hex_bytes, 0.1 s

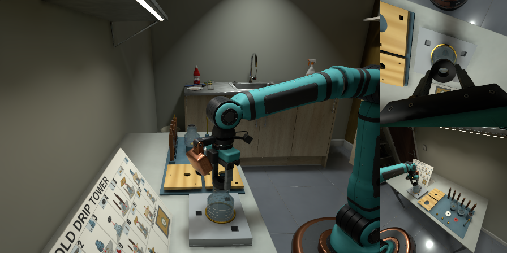R 90 407 632, 0 100 0, 50 0 -87, 55. Camera 562, -1 33 94, 100 2 0

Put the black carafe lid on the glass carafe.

7FA80081480080080088B
